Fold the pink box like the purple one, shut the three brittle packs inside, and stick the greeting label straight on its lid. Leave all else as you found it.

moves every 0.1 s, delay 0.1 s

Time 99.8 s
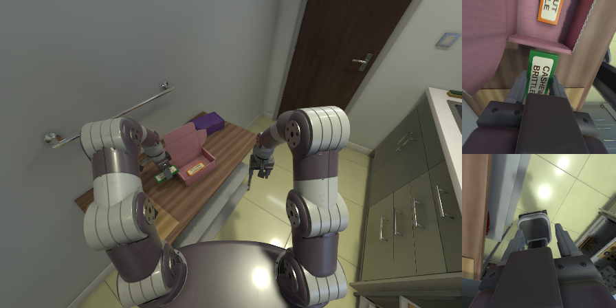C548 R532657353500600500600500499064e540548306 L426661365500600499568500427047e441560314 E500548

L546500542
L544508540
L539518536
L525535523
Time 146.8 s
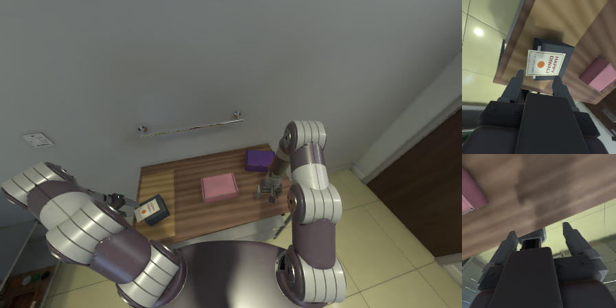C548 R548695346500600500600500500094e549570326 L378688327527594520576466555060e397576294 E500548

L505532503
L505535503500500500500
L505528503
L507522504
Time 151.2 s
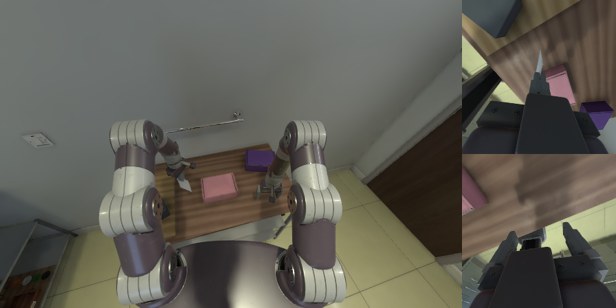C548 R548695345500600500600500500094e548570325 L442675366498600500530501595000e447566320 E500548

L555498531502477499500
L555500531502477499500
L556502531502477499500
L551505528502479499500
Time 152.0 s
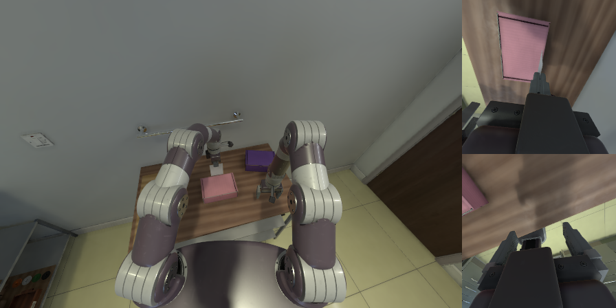C548 R548695345500600500600500500094e548570325 L479678387498600503478497597000e468581329 E500548

hold
hold
hold
hold
hold
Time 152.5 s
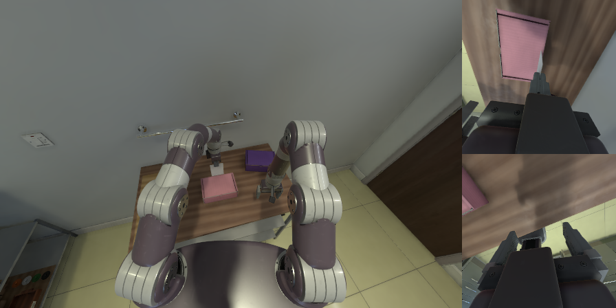C548 R548695345500600500600500500094e548570325 L479678387499600503478497597000e468581329 E500548

hold
L498499498
hold
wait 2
L498507500
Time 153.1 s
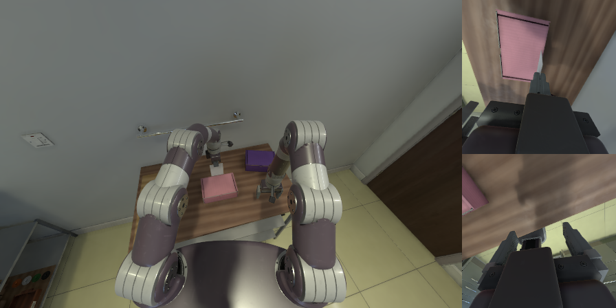C548 R548695345500600500600500500094e548570325 L479678387499600503478497597000e468580329 E500548

L497515500
L498517499
L499516497500500500500
L500516492
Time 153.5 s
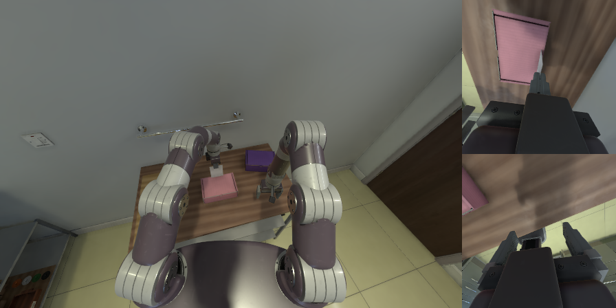C548 R548695345500600500600500500094e548570325 L478684387499600503478497597000e468585331 E500548

L502511490502500500500
L503508486507500502500
L503505482511500503500
L503504481515500504500
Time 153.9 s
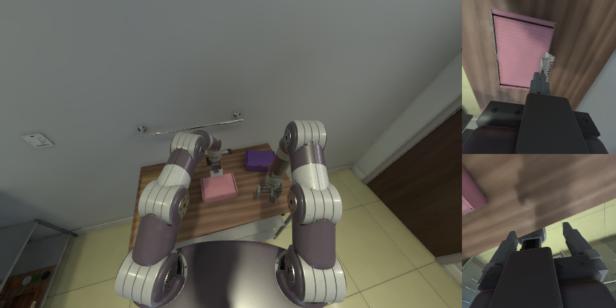C548 R548695345500600500600500500094e548570325 L479689381497599512478488597000e470582328 E500548

L503504482516500504500
L503505486513500503500
L504505490509500501500
Re500501501 L503504492508501501500e501512477
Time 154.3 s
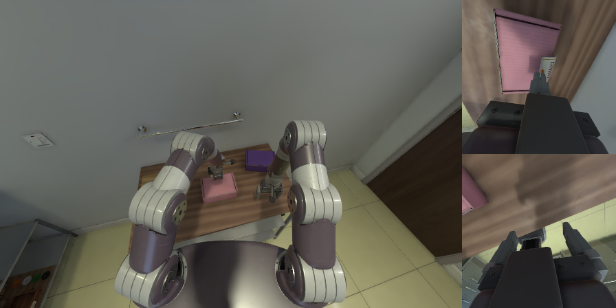C548 R548695345500600500600500500094e548570326 L481692376493595530479469593000e473579321 E500548

Re500501502 L502505491509500502500e497522465
Re500500502 L500507488509500502500e494531457
Re500499502 L500510486508500502500e492535457
Re499501502 L500509488507500502500e493531465
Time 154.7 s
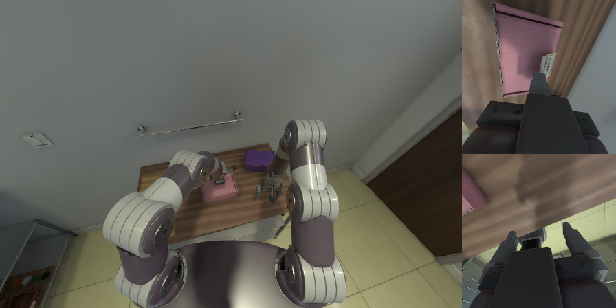C548 R548694345500600500600500500094e548569326 L482694373491589544480455587000e471591304 E500548

L500505493e496516483
Le499505496
hold
hold
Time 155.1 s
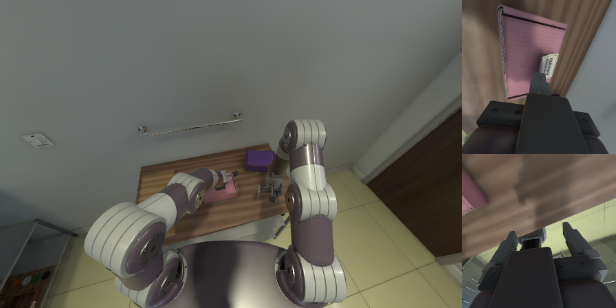C548 R548694346500600500600500500094e548569326 L482695371490588547481452586000e470595299 E500548

hold
hold
hold
L500501496497500500500
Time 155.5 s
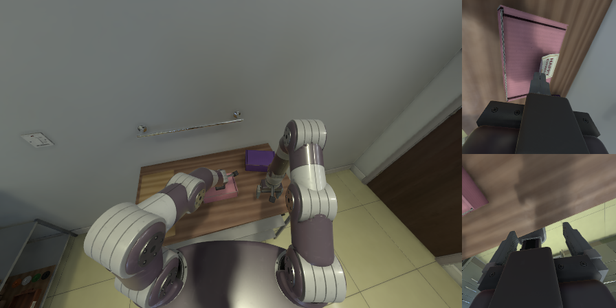C548 R548694345500600500600500500094e548569326 L482695371490588546481452586000e470594300 E500548

L501503493495500499500
L501504493495500499500
L501504493495500499500
L502506493496500499500
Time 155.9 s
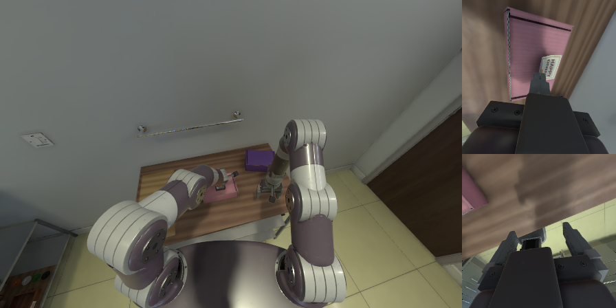C548 R548694345500600500600500500094e548569326 L483697369491591541481458589000e471593303 E500548

L502506494497500499500
hold
hold
L500499499
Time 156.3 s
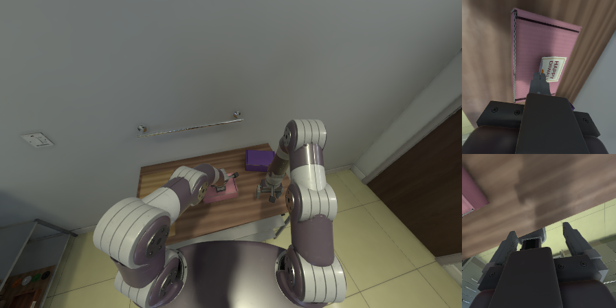C548 R548694345500600500600500500094e548569326 L483699367491593537480462590000e471593304 E500548

hold
L499499499500500500540
hold
L500499499
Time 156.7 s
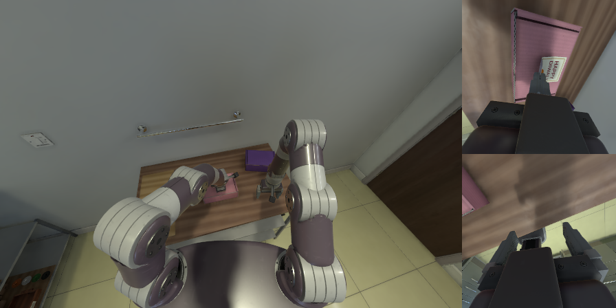C548 R548694345500600500600500500094e548569326 L483699367491593537480462590027e471593304 E500548

hold
hold
hold
L500500499499500499500
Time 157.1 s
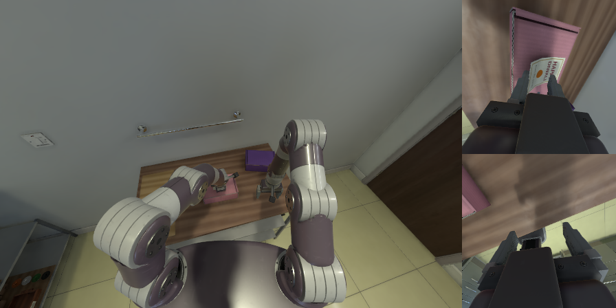C548 R548694345500600500600500500094e548569326 L483699367491593537480462590040e471593304 E500548

L500501499495500498500
L500502499491499497500
L499502498488499497500
L499503498487500497500
